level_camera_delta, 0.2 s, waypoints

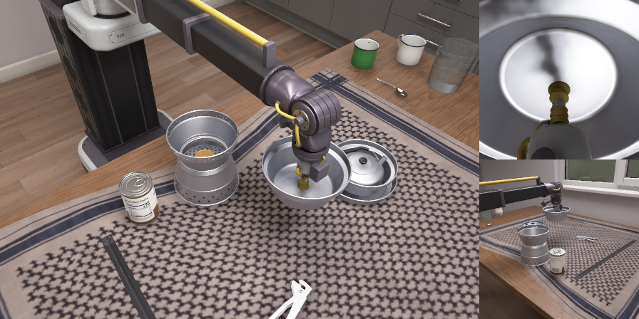R 132 618 531, 0 100 0, 77 0 64, 0. Camera 774, 0 71 70, 100 0 0

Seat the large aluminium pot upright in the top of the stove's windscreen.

R386445579500500500500
